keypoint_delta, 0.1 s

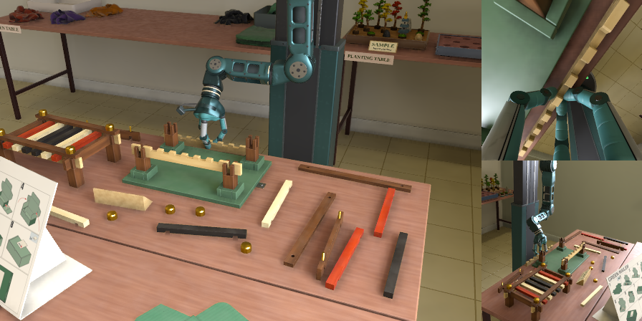R -103 701 1437, 0 100 0, 37 0 93, 9, tips 0 -17 152, 9 5 149, -9 5 149. Base. Camera 1466, 0 47 88, 100 0 0

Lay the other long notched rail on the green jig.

R500500500503500509496499491t500510496i493496497m506496497 B500500500
